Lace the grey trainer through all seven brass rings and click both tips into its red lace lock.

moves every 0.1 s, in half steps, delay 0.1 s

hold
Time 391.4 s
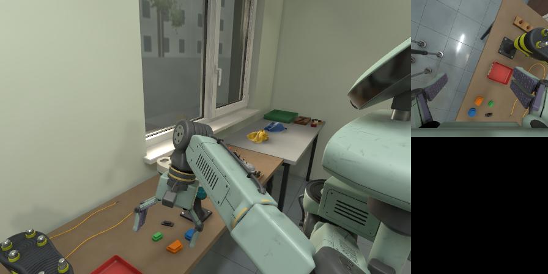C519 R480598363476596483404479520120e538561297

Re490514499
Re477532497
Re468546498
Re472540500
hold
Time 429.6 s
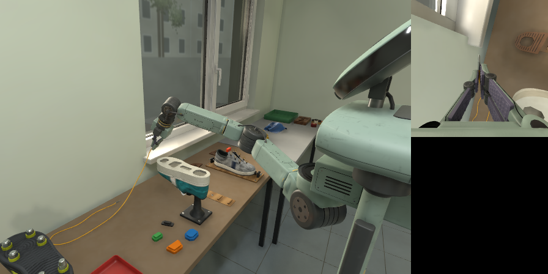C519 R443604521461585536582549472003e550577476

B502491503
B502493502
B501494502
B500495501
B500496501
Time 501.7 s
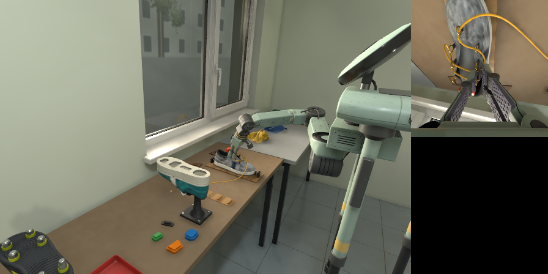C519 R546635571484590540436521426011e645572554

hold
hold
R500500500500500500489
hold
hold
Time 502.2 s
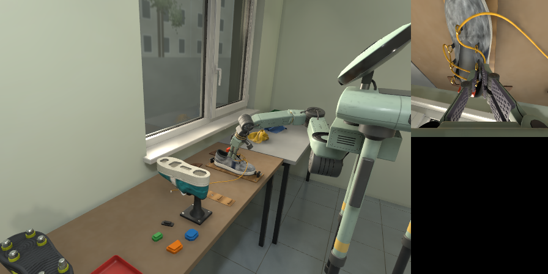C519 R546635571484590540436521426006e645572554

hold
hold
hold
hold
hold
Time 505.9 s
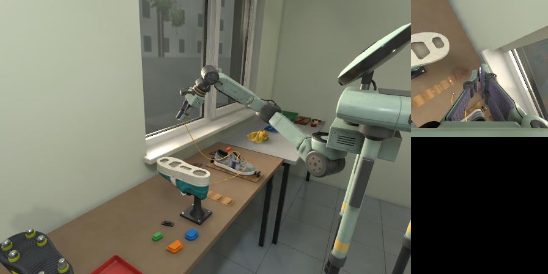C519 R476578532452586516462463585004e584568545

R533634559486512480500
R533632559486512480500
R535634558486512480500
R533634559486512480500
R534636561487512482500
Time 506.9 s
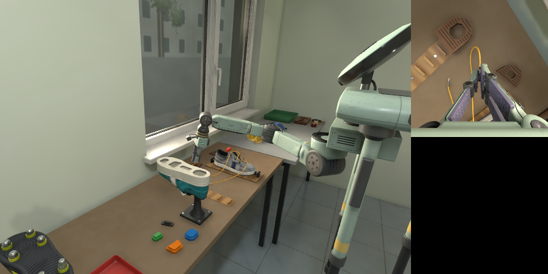C519 R493646562484599499476497597004e591600553

R451566499
R444544489
R452524487
R467516492503500501512
R482510494
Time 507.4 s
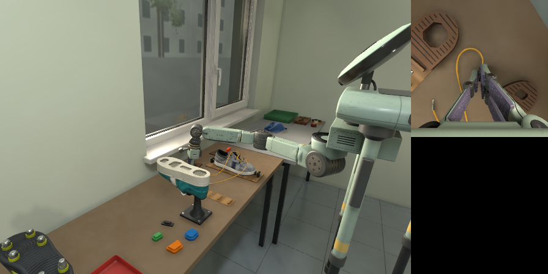C519 R482660561487599496477501597004e578604547

hold
R497502499
R498502501
R505496501499500498500
R511486503501500495500
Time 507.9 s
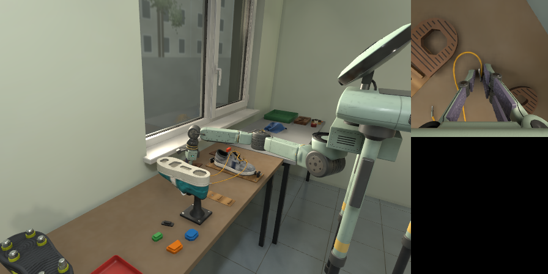C519 R481661561488599497478500597018e577603546

R522472505503500489500
R529464506504500484500
R527468507502500485500
R519478505503500489500
R509488504501500495500
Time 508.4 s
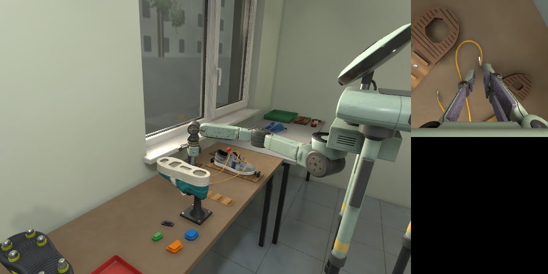C519 R487654562498600499478500597018e576598546

hold
R500500500
hold
hold
hold
R509498495503502505500
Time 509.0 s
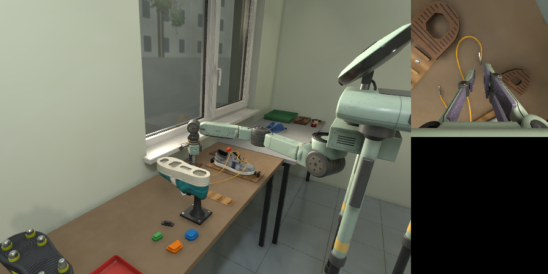C519 R488653563500600500478500597018e576598546

R520496486506504510500
R537494473511506519500
R552490459515508526500
R574488444513510522500e615516543
R591484431506514513500e600514531
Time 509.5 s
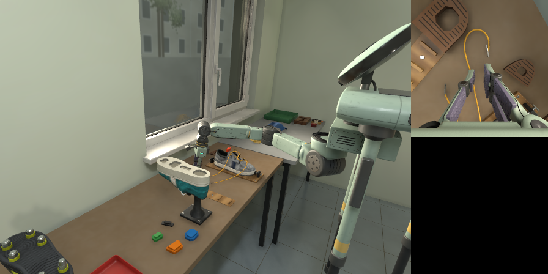C519 R498651554484598511484487598018e597600556

R599488424493514492500
R595492429479514473500
R570510449477510470500
R542530470484506477500
R520536486
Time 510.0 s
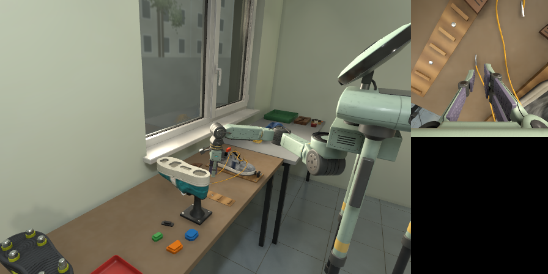C519 R518652539498600501493499600018e607601558

R504528495
R499518498
R500514500
R500508500
R500506500
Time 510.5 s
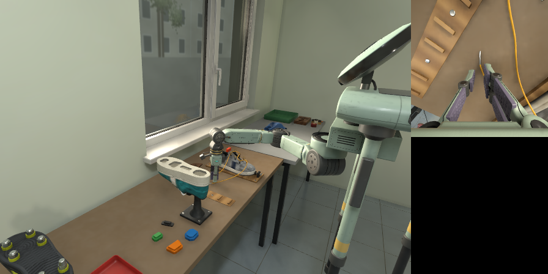C519 R518657539500600500494500600018e606603558

hold
hold
hold
R499502503500492500500
R496504505500482500500
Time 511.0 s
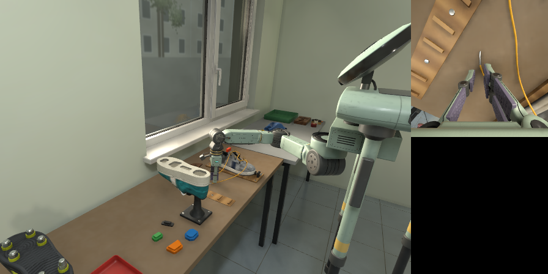C519 R518658539500600500492500600018e606604558

R491508505500470500500
R491510505500462500500
R493516504500470500500
R497518502500484500500
R498514501
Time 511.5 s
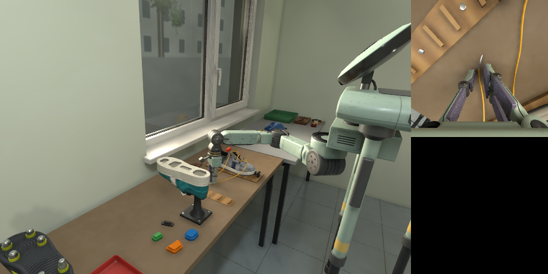C519 R517661540500600500468500595018e605604557

R500506500500498500482
R500504500500500500500
hold
hold
hold
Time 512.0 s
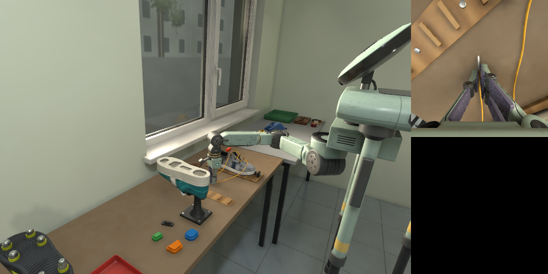C519 R517662540500600500467500595003e605605557

R500502500
hold
hold
hold
hold
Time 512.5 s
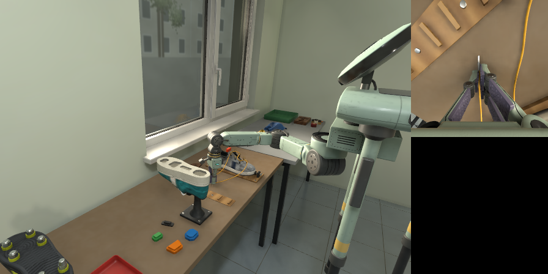C519 R517662540500600500467500595003e605605557

R500490500
R500474500500502500500
R505446501499510503500
R511426503500522507500e520478506
R522416505500546516500
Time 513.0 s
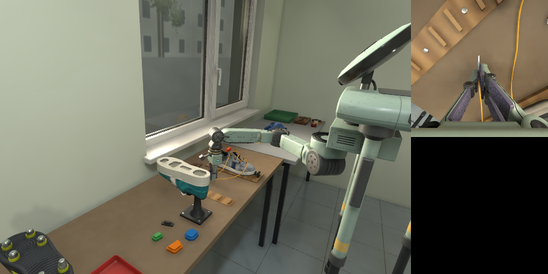C519 R518652540498600500474499597003e607601558

R530420508500568523500
R537420511498582527500
R538424510498582527500
R538424510498584527500e566484505
R538424510499584529500e557484501
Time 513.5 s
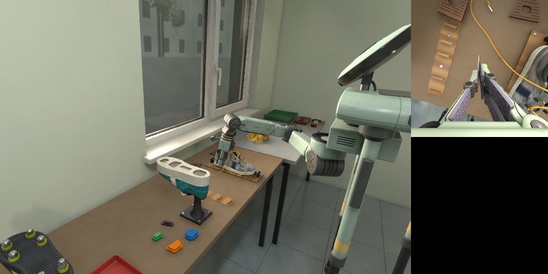C519 R527632542477597509541501591003e625596560

R539428511498586527500
R545436513497586525500
R558452514494586525500
R571474518490584522500
R583500522481584519500e586484483
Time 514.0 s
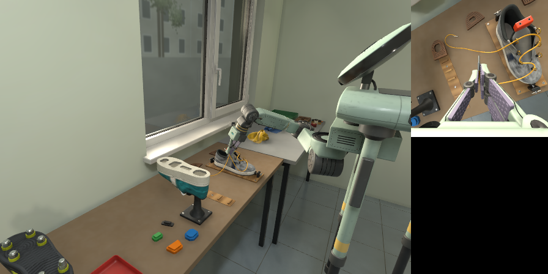C519 R540618545468591527590520539003e640592559

R587522525471578510500e588492480
R576534534455568499500e565520484
R555540537440554489500e538522489
R532540541435540485500e519508496
R522536540440530485500e500512500
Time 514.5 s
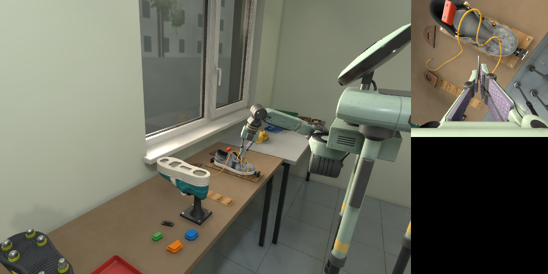C519 R557626554481598503595519476003e655594555

R515532540454520490500e492522502
R511536542467512492500
R507532543485506495500
R504530542
R502524534
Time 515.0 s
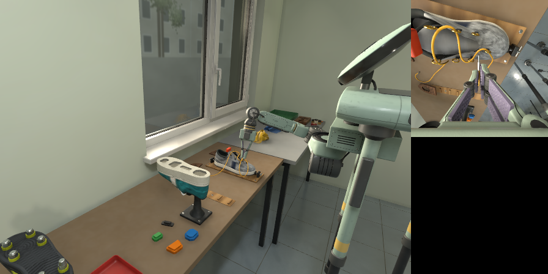C519 R560634564486597479593506463003e653599555

R501518525
R502510515501500502500
R502506511
R501504506
R500502504
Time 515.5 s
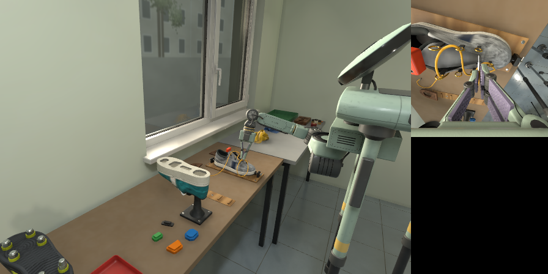C519 R560637568485597480593507463003e653600555

R499502503
hold
hold
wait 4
R504502507
R507506515502500499500
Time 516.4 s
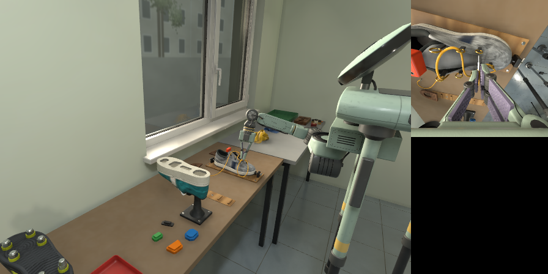C519 R560637569485597480593507463003e653600555

R506508517515502493500
R503510512529504490500
R499510505537510485500
R499512505539518483500
R498508504527532486500
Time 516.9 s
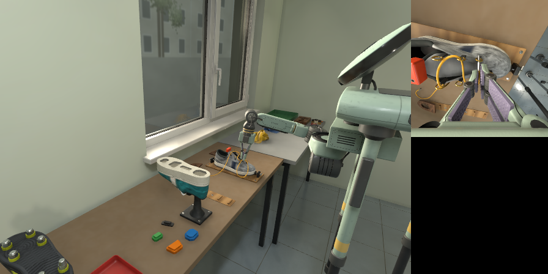C519 R561639572493600500591506460003e652594556

R495504503512546493500e484488505
R495500503505552497500
R496500505505554497500
R500500507503552498500
R501500509502550499500e488478503
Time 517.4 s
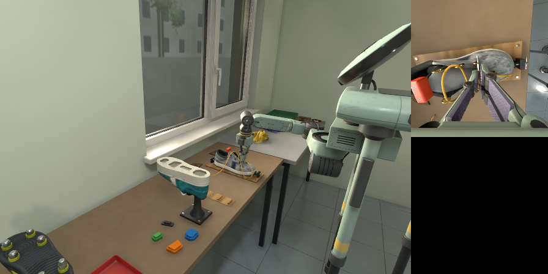C519 R560640573502599512568507427003e647590557

R502500511502538499500e493470500
R502500511502526499510e495472499
R501502506500512500507e497484499
R500502504500504500500
hold
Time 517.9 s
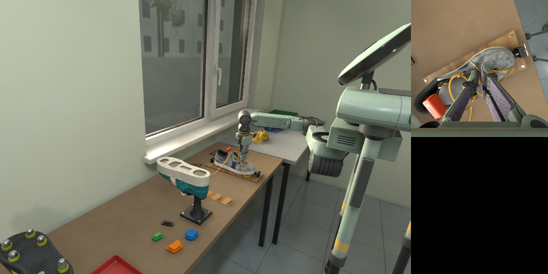C519 R561640575506599511548507413012e646585557

R500500500
R499490498500498500500
R499478498498494504500
R502476499493480516500
R505484501486466527500
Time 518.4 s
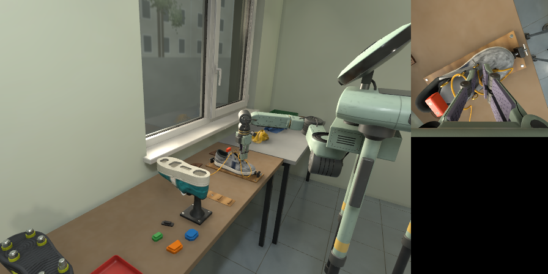C519 R560637575503599510550507414013e649585556

R508492505483460534500
R507496503483458534500
R507496503485460533500
R505496504485462530500
R504498502488472523500
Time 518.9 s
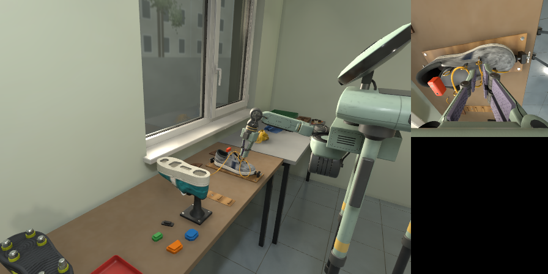C519 R562635575475596493574515435013e662599552

R503500501493480516500
R502498499495488510500
R500498500497492507500
R500500500
R501500502498498501500
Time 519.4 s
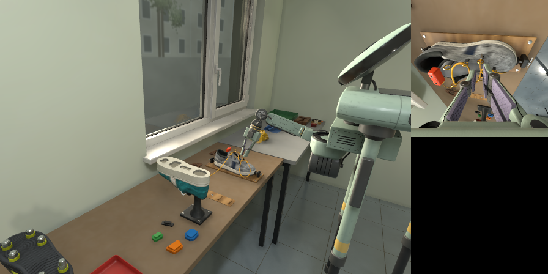C519 R562635576465592483581520445013e663604551

hold
R500500500
hold
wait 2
R508504509506498499500
R514508520511496496500
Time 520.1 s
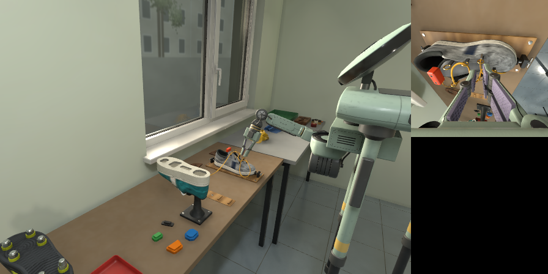C519 R563635576465592482581520445013e663604551

R521516532522494489500
R523524535528492485500
R513528518527494486500
R500528500520496490500
R494522494
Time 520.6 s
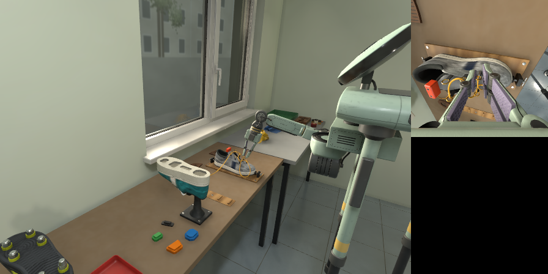C519 R567640581475597499586522454013e665601551

R498518497503498498500
R499510498
R499504498500500500500
hold
R500500500500500500487
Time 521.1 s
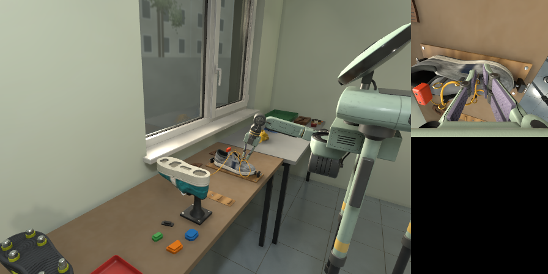C519 R566643581476597502587522455013e664601551

hold
hold
hold
R502500499
hold
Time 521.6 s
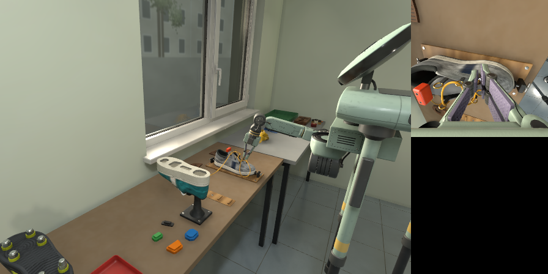C519 R566643581476597502587522455005e665601551

hold
hold
hold
hold
R504490500
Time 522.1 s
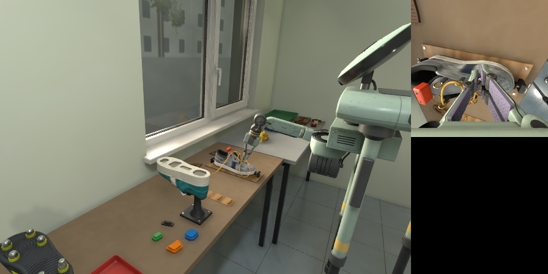C519 R566643581475597502587523456004e665602550

R509482504499500498500
R520480521502500496500
R527494542505502492500e500492500
R536518564511508484500
R543534575518512473500
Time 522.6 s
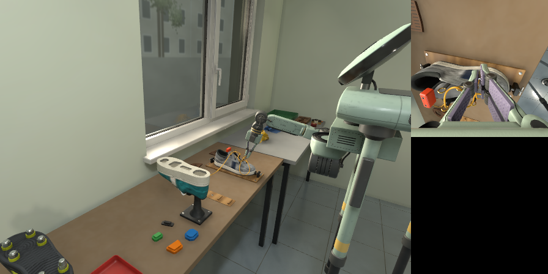C519 R572642589481598506587519454004e665599551

R544542576523514465500
R539546572526514461500
R527550556526514461500
R516548535523512465500
R511536522517508478500
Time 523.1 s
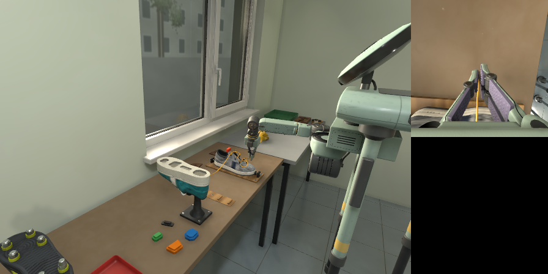C519 R580654604515596525584501446004e655593555

R511524519508504490512
R507512512
hold
hold
hold
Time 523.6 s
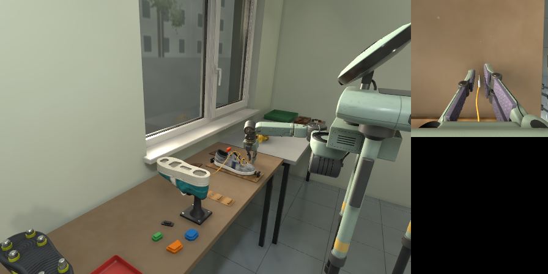C519 R582657607519594528583500445018e654593555

R496500493493500504500
R491500485484500512500
R483502475474500518500
R480502470468500521500
R482502474471500518500
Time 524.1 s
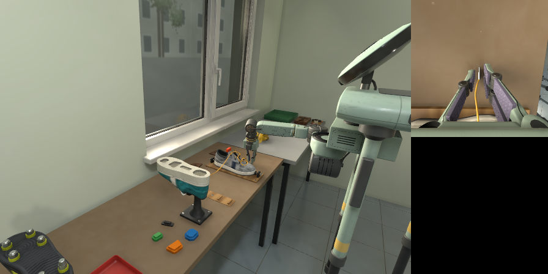C519 R579657602508599513583500445018e655597555

R489500481479500512500
R492500486486500508500
R495500491491500505500
R498502497495500503500
R499500498497500502500
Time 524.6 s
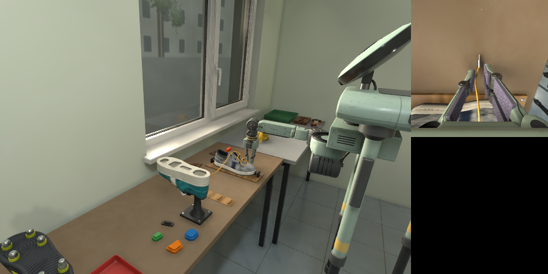C519 R577657599501600501583500445018e655600555

R499500498
hold
hold
hold
hold
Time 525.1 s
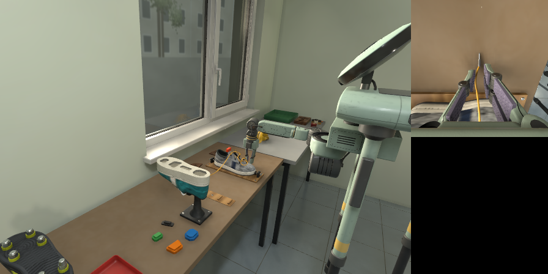C519 R576657599500600500583500445018e655600555

hold
hold
hold
hold
hold
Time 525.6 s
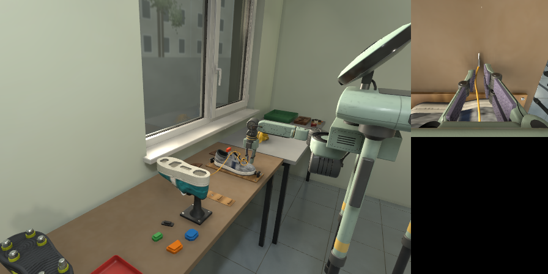C519 R577657599500600500583500445018e655600555

hold
R499508503
R496516505499502503500
R496522505
R499520503
R500514500
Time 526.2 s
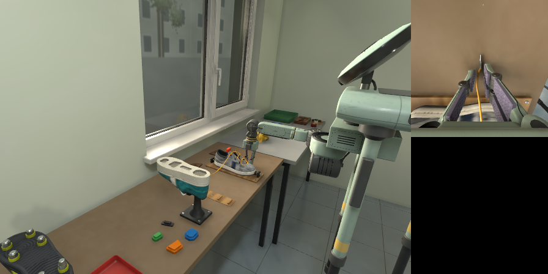C519 R576661599499600500583500444018e655602555

R500506500500500500482
R500504500
R500506500
hold
hold
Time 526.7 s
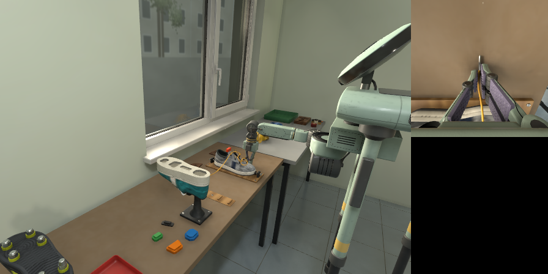C519 R576662599499600500583500444003e655602555

hold
hold
hold
hold
hold
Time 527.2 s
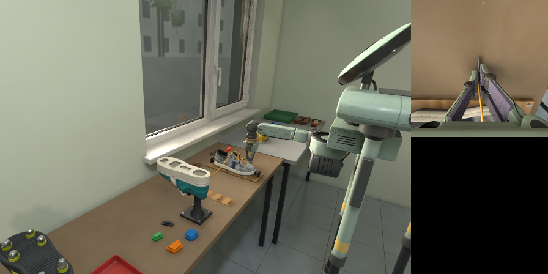C519 R576662599499600500583500444002e655602555

R502490503
R505474509502498499500
R516444519505490497500
R527418526510480497500
R539390535520460495500e524440490
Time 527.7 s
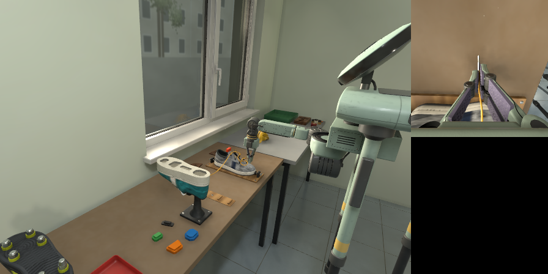C519 R579652603501600503587501450002e656596554

R549374538530444491500e539434483
R554362542535434488500
R555358544535432488500
R554366542535432488500
R548366541535430488500
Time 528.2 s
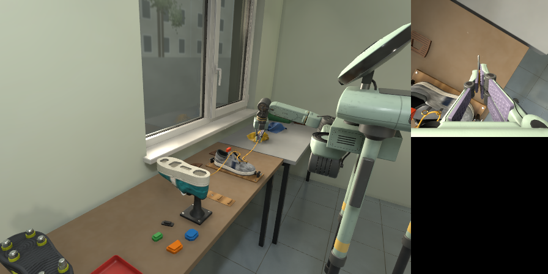C519 R593617613499595533600499504002e668579547

R531398524528428485500
R511432503523424479500
R482478478515420475500
R462514460509418469500
R453532449505418466500
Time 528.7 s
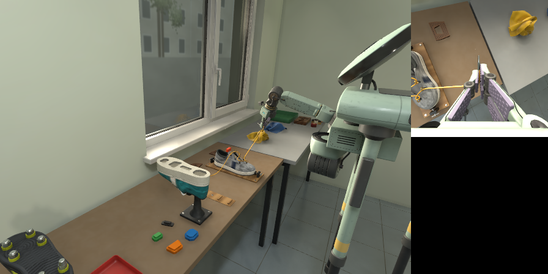C519 R593603612489589545573476564002e675574542

R452536447504420467500
R453534449502420468500
R449536447504418467500
R450534448504420467500
R452532447504420467500
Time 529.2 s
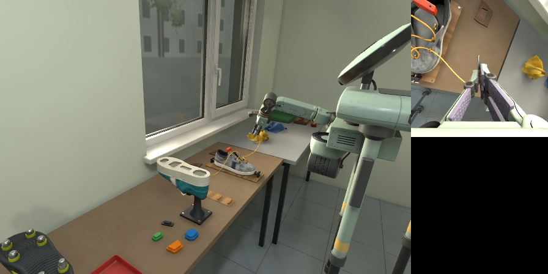C519 R580612599486591539504461592002e672576544

R454538443501422462500
R451544438499426456500
R448550438497442453500e422484533
R446554437497456455500
R442548446496476470500
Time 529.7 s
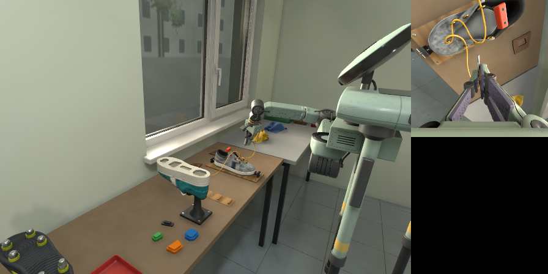C519 R567624583500595532440475576002e656573551

R444536461497492488500
R459530478
R479528489
R491522496
R495514499
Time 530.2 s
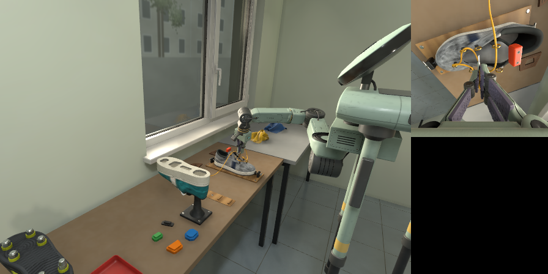C519 R558632578505595531436479574002e645574555

R497508499
hold
R500502500
hold
hold
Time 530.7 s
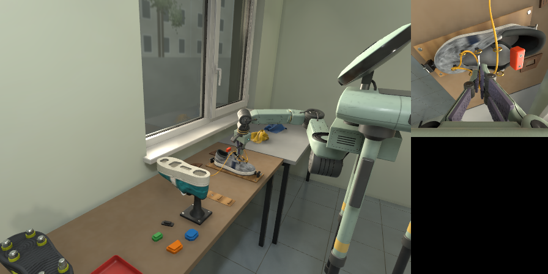C519 R558633577504595531436479574002e645574555

hold
hold
hold
hold
hold
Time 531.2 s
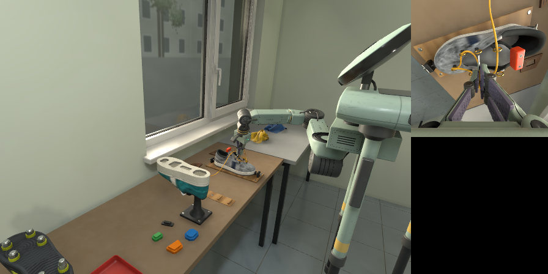C519 R557633577504595531436479574002e645574555

hold
hold
hold
hold
hold
hold
